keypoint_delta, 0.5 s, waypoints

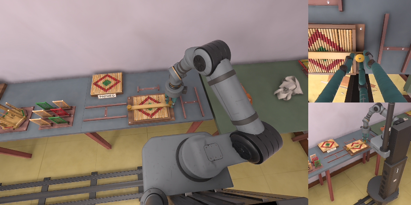R 110 810 449, 0 100 0, 65 0 76, 36. Base. Head -6 61. Camera 866, 0 87 49, 100 0 0

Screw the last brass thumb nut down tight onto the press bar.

R500499499548500489452500512 B500500500
